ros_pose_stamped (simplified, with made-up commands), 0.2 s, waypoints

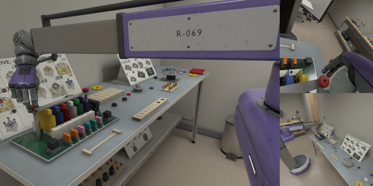R 751 -110 140, 0 0 -100, -57 82 0, 33, tips 15 23 122, 24 71 123, 7 72 123, -8 31 78, -18 32 70. Base. Camera 229 359 394, 29 -90 -32, -95 -31 2
pose: {position: {x: 0.7513, y: -0.1100, z: 0.1395}, orientation: {x: 0.302, y: -0.953, z: -0.001, w: 0.000}}
gripper: {position: 0.0334}
thumb: {thumb_x: 0.0148, thumb_y: 0.0231, thumb_z: 0.1217}
index: {index_x: 0.0242, index_y: 0.0713, index_z: 0.1232}
middle: {middle_x: 0.0065, middle_y: 0.0716, middle_z: 0.1228}
ring: {ring_x: -0.0085, ring_y: 0.0313, ring_z: 0.0782}
little: {little_x: -0.0183, little_y: 0.0321, little_z: 0.0703}
base: {forward: 0.0000, left: 0.0000, turn_left: 0.000}

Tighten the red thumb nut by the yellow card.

pose: {position: {x: 0.7515, y: -0.1102, z: 0.1402}, orientation: {x: 0.278, y: -0.961, z: -0.001, w: -0.001}}
gripper: {position: 0.0227}
thumb: {thumb_x: 0.0148, thumb_y: 0.0280, thumb_z: 0.1217}
index: {index_x: 0.0236, index_y: 0.0639, index_z: 0.1232}
middle: {middle_x: 0.0065, middle_y: 0.0664, middle_z: 0.1228}
ring: {ring_x: -0.0086, ring_y: 0.0317, ring_z: 0.0773}
little: {little_x: -0.0181, little_y: 0.0323, little_z: 0.0708}
